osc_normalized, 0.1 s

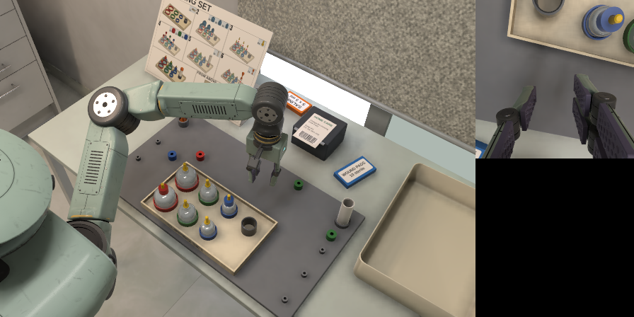R 669 -158 126, -1 0 -100, -18 98 0, 39. Base. Camera 59 -514 1044, 52 37 -77, 59 -81 0

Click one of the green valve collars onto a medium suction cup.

[0.112, -0.066, -0.055, 0.000, 0.000, 0.000, 0.35, 0.000, 0.000, 0.000]
